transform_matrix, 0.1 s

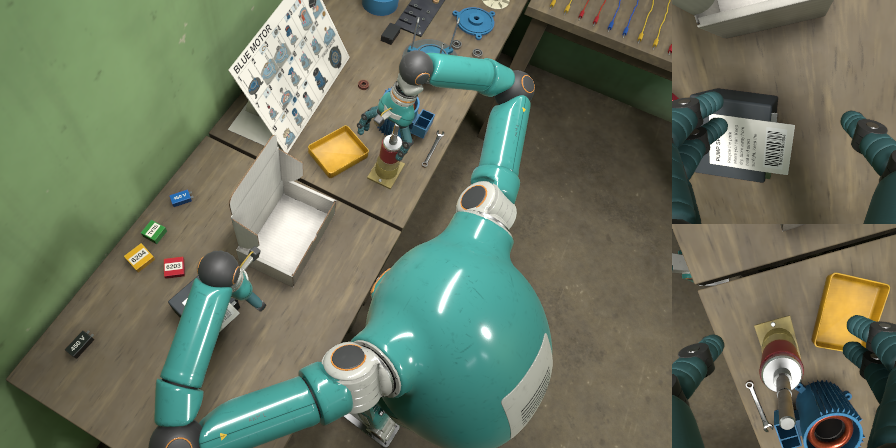R 390 -273 1002, 8 21 -97, 100 -3 8, 97, tips 0 -58 146, 12 57 146, -12 57 147. L 400 220 952, 9 -20 -98, -100 0 -9, 93, tips 0 55 145, 12 -55 146, -12 -54 147. Base. Camera 16 449 2086, 26 -38 -89, -77 -63 5
right matrix: 0.009 0.997 0.081 0.390 0.977 -0.026 0.210 -0.273 0.211 0.077 -0.974 1.002; gripper: 0.097; thumb: 0.000 -0.058 0.146; index: 0.012 0.057 0.146; middle: -0.012 0.057 0.147
left matrix: -0.023 -0.996 0.088 0.400 -0.980 0.005 -0.200 0.220 0.198 -0.090 -0.976 0.952; gripper: 0.093; thumb: 0.000 0.055 0.145; index: 0.012 -0.055 0.146; middle: -0.012 -0.054 0.147
base: 0.000 0.000 0.000

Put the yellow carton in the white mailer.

right matrix: 0.009 0.997 0.080 0.391 0.978 -0.026 0.209 -0.273 0.211 0.076 -0.975 1.002; index: 0.012 0.056 0.147; middle: -0.012 0.056 0.147
left matrix: -0.046 -0.995 0.088 0.465 -0.990 0.033 -0.140 0.236 0.136 -0.094 -0.986 0.946; gripper: 0.082; thumb: 0.000 0.052 0.146; index: 0.012 -0.049 0.147; middle: -0.012 -0.050 0.147
